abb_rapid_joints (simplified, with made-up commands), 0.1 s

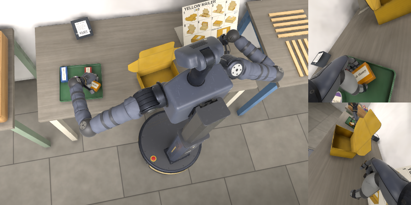R joints -41 59 34 138 85 -69 -31, 302 -298 178, -2 0 -100, 56 83 -1, 49, tips 15 3 125, 15 90 126, 6 44 74, -10 40 66, -21 39 60. L joints 6 62 -20 85 96 -56 -65, 453 411 25, 0 0 -100, -57 82 0, 52, tips 16 -14 124, 20 -81 125, 4 -81 125, -13 -80 122, -28 -79 109. Torso joints 741. Base. Camera -282 426 1534, 29 -20 -94, -42 -90 6
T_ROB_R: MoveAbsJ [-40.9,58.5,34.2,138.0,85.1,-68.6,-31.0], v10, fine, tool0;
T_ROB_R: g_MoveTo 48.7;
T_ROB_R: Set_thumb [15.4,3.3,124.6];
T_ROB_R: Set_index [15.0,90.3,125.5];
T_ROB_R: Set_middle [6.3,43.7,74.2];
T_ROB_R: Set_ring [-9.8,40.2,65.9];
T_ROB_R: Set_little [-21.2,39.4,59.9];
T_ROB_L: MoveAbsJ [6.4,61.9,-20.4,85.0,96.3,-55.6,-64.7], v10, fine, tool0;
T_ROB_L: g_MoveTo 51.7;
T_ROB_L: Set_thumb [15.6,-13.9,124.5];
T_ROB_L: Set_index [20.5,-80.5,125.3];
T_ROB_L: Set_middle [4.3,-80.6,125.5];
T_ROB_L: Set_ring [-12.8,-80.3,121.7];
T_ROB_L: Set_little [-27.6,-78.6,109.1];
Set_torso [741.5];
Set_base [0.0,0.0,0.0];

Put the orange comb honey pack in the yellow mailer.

T_ROB_R: MoveAbsJ [-41.1,58.3,34.5,138.0,85.1,-68.7,-31.3], v20, fine, tool0;
T_ROB_R: g_MoveTo 48.6;
T_ROB_R: Set_thumb [15.3,3.3,124.6];
T_ROB_R: Set_index [14.6,90.8,125.7];
T_ROB_R: Set_middle [6.3,43.7,74.3];
T_ROB_R: Set_ring [-9.9,40.2,65.8];
T_ROB_R: Set_little [-21.0,39.4,60.0];
T_ROB_L: MoveAbsJ [4.6,67.0,-17.6,91.4,98.1,-56.3,-59.8], v300, fine, tool0;
T_ROB_L: g_MoveTo 36.7;
T_ROB_L: Set_thumb [15.4,-26.1,123.3];
T_ROB_L: Set_index [20.5,-74.1,124.6];
T_ROB_L: Set_middle [4.4,-77.4,125.2];
T_ROB_L: Set_ring [-12.7,-78.8,121.6];
T_ROB_L: Set_little [-27.4,-78.7,109.2];
Set_base [-0.2,0.0,0.0];
